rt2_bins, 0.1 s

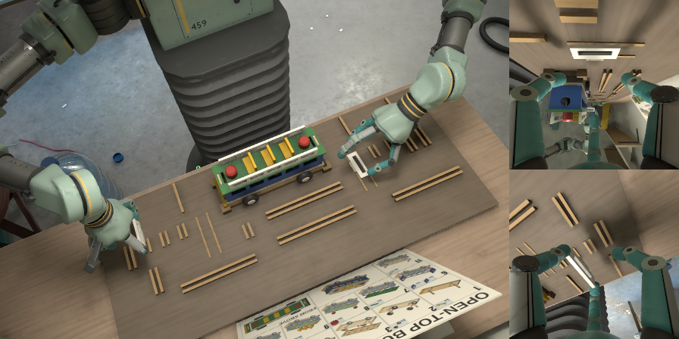R 421 -365 109, 1 -1 -100, -87 -50 0, 73, tips 0 -48 147, 33 19 146, -41 25 147. L 441 189 88, 1 -70 -72, 86 38 -35, 92, tips 0 53 147, 47 -27 147, -47 -27 147. Base. Camera 781 -131 914, -44 9 -89, 38 92 -9

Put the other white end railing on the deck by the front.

0 125 145 133 127 128 128 153 128 127 128 129 128 128 127 129 128 128 128 128 128 128 128 91 128 128 128 128 128 128 128 128 128 128 128 128
